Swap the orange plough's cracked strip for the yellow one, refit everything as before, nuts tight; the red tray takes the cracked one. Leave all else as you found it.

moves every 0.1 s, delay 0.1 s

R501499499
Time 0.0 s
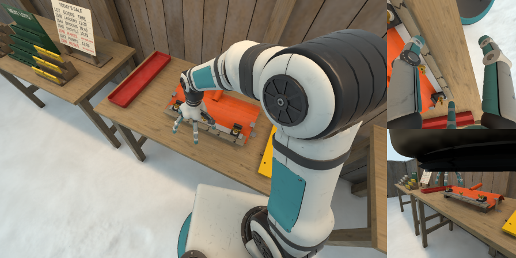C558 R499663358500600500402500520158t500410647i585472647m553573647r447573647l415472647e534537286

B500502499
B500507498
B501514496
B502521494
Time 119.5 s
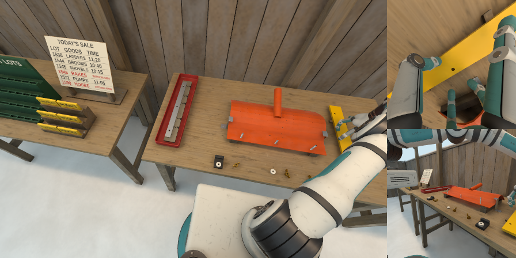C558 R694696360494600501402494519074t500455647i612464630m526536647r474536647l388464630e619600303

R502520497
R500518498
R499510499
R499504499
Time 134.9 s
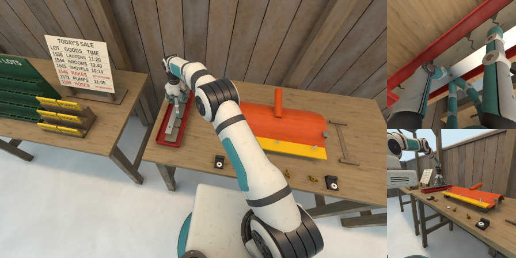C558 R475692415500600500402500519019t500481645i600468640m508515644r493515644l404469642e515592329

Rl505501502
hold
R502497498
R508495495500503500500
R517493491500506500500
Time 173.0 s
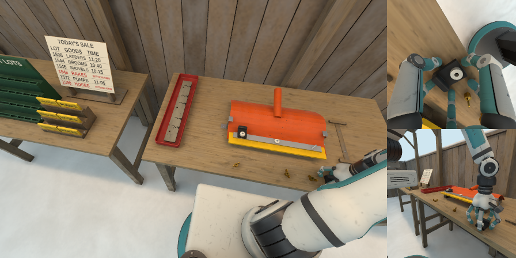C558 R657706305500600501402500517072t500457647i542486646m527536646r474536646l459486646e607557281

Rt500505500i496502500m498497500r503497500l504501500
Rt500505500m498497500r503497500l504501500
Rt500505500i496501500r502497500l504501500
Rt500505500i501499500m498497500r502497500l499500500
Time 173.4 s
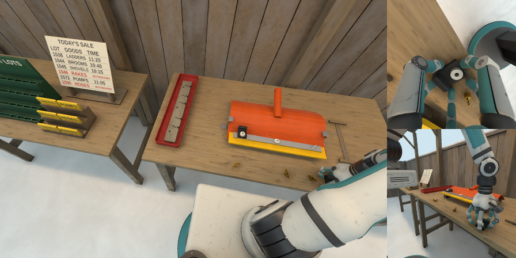C558 R657706305500600501402500517062t500463646i538488646m524533646r477532646l463488646e607557281

Rt500505500m498497500r502497500
Rt500499500m498497501r502497500
Rt500499500m498497501r502497500
Rm498497500r502497500
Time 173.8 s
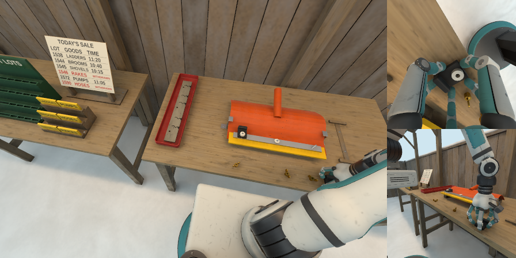C558 R657706305500600501402500517053t500466647i539487646m521528647r480527646l462488647e607557281

Rt500499500m497496500r502497500
Rm497496500r502497500
Rm497496500r502496500
Rm497496500r502496500
Rm497496500r503496500
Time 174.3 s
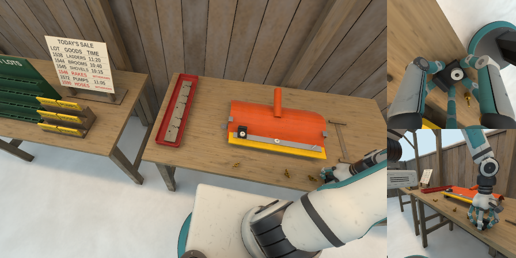C558 R657706305500600501402500517048t500465647i539487646m518525647r482524646l462488647e607557281

Rm497496500r503496500
Rm499499500r501500500
Rt500507498i493502498m496494497r504495497l507502498
Rt500512496i486505496m492489494r507489494l514504496
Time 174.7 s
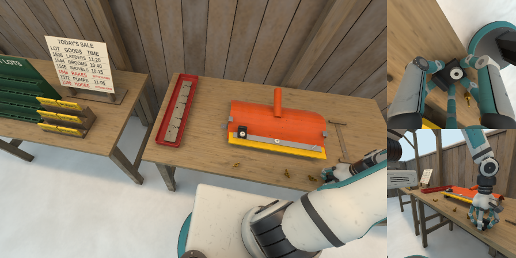C558 R657706305500600501402500517045t500464647i539487646m516522647r484522647l462488646e607557281

Rt500515494i482506494m490485491r510485491l519506493
Rr509486492l517505494
hold
Ri484504495r507487493l516504494
Rm492486492
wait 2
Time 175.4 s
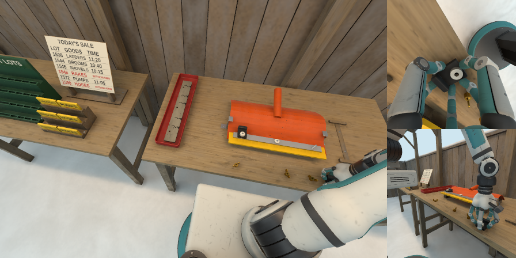C558 R657706305500600501402500517040t500466646i536489646m514521646r486521645l464489646e607557281

R499494499
R499488500
R498479502i484503494m493486492r506486493
R497471506
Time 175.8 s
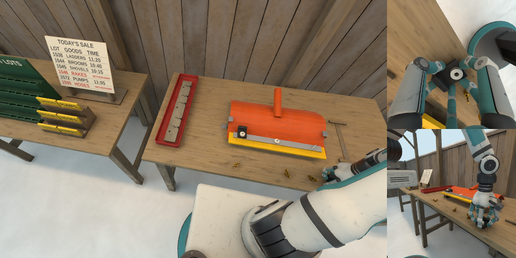C558 R657703305500600501402500517040t500466646i536488646m514521646r486521645l464489646e606556280

R493468516
R489468526
R486468534500501500500m494486493r506486493l517503494
R485470539
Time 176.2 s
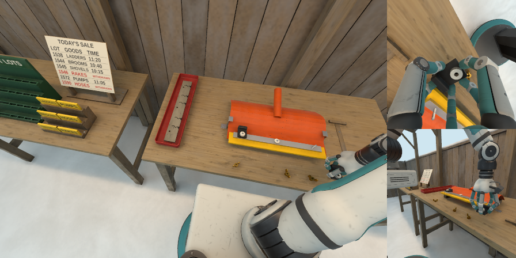C558 R654689314500600501402500518040t500466646i536488646m514520646r486520645l464489646e598549280

R484477543
R483484545
R482492545500501500500
R483497543
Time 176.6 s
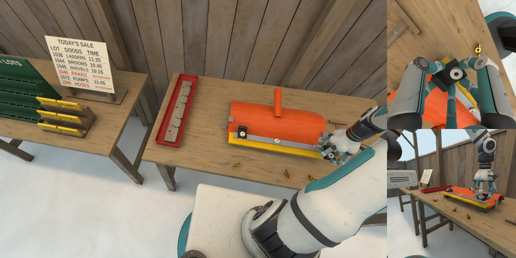C558 R646680333500600500402500518040t500466646i536488646m514520646r485520645l465489646e590546285

R488499533m495487494r505486494
R492499520
R496499508
hold
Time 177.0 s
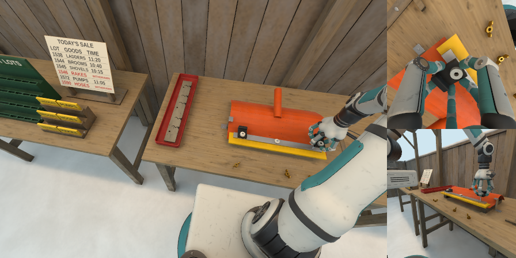C558 R642680346501600500402501519040t500466646i536488646m515520646r485520646l465489646e588549292

R500499499
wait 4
Rm496487494r504487494
hold
hold
R499500499i483502494
R499502499
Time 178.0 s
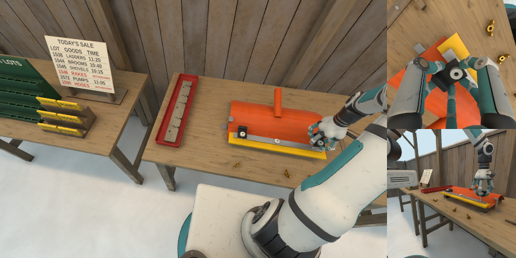C558 R642680346500600500402500519040t500466646i536488646m515520646r485520646l465489646e588549292

R499503500499499500500
R499504500
R498505500
R499506499
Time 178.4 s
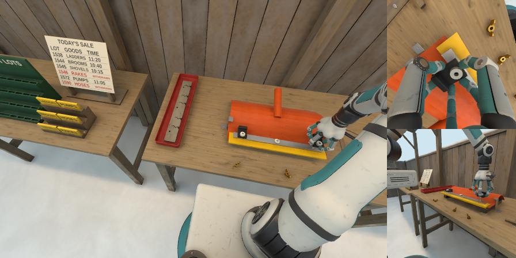C558 R641682347500600499402500518040t500466646i536488646m515520646r485520646l465489646e589550293

R499507499i483503494m497487494r503487494l518504493
R500508499
R500509499
R500509499
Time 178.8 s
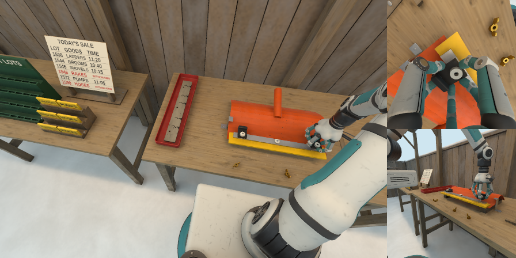C558 R641686347500600499402500518040t500465646i536487646m515520646r485520646l465489646e590551294

R499507499
R499505499t500511496i487502496m497491496r503491496l514502495
R499503499t500504499i495501499m499497499r501497499l505501499
Rt500499500i501500500m501500500r499500500l499500500
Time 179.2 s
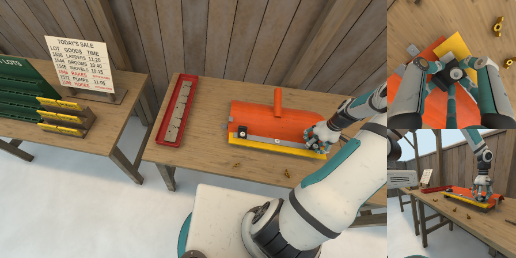C558 R641689347500600499402500518041t500465647i536487646m515520646r485520646l464489646e592553296

Rr499500500
Rt500499500m501500500r499500500
Rt500499500i500499500m501501500r499500500l499500500
Rt500497500i502499500m502502500r498502500l497499500
Rt500493500i507498500m506508500r494508500l493497500
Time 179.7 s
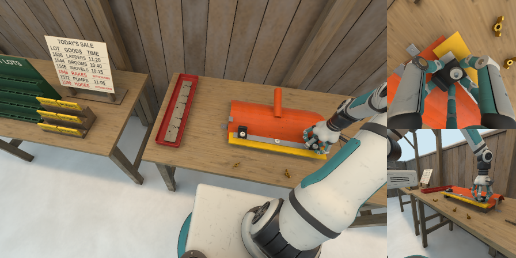C558 R641689347500600499402501518045t500463647i538487646m516522646r485522646l462488646e592553296

Ri509498500m508511500r491512500l493497500
Rt500496499i506499500m508511500r492511500l495498500
Ri502500500l499500500
Ri499501500m502504500
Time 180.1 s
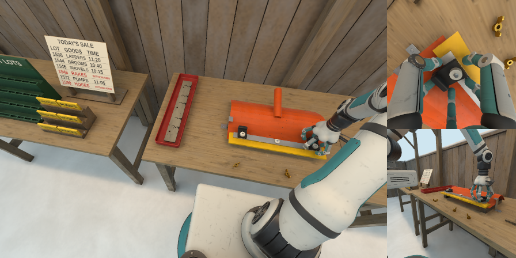C558 R641689347500600499402500518067t500457646i546485646m524532646r477532646l456485646e592553296

Ri498501500l502501500
Ri497501500l503501500
Ri497501500
Ri497501500
hold
R500498499
R500494499
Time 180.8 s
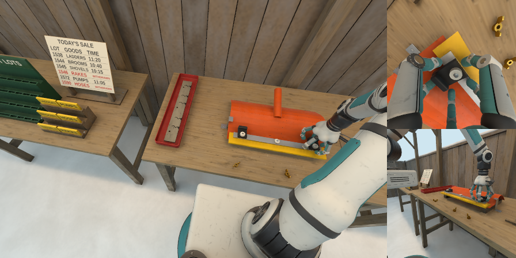C558 R641689347500600499402500518070t500456646i542487646m525535646r475534646l459487646e592553296

R500489498
R499482496
R499478492500501500500m499499500r500499500l501500500
R498483480500503500500t500504500i496501500m497496500r502497500l504501500
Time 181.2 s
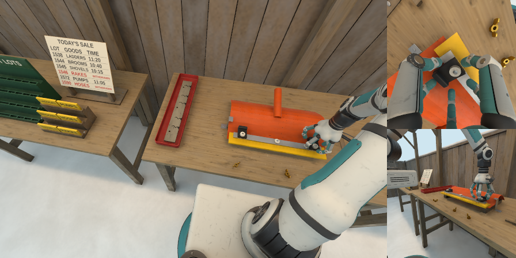C558 R641685346500600499402501518070t500456646i541487646m525535646r475534646l459487646e590551294

R498491467500505500500t500507500i493502500m495493500r505494500l507502500
R498500458500506500500t500510501i490503501m494491501r506492501l510503501
R498508454500507500500t500510500i490503500m493491500r507491500l510503500
R497519455500507500500t500511500i489503500m493490500r507491500l511504500
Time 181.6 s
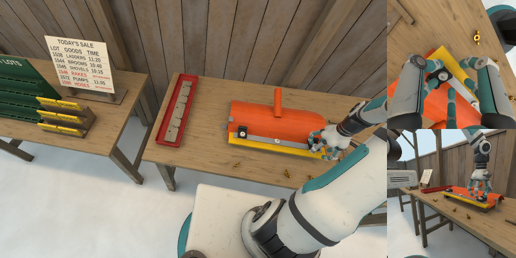C558 R640681331500600500403501526054t500464646i534489647m520528647r479528647l466489647e587544284

R497527460500506500500t500511500i489503500m497495500r504494500l511504500
R498530466500505500500t500504500i496501500m497495500r503496500l505502500
R498530472500504500500t500504500i496502500m498497500r502496500l505501500
R498523482t500502499i496502498m496495498r503496498l504501498
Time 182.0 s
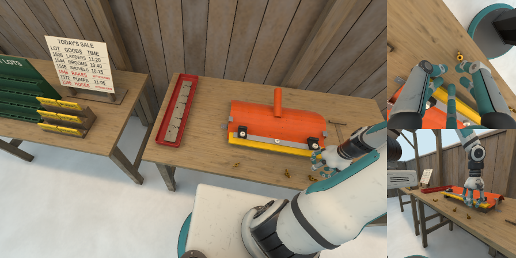C558 R640691316500600500406500534036t500475646i525492647m516521647r484522647l476492647e591546282

R499513491500501500500t500506498i491503496m494492496r506492496l509503496
R499505496t500501500i498500500m499500500r501499500l501500500
Rt500502499i498501499m498498499r502498499l503501499
Rt500498501i504499502m503504502r498503502l496499502
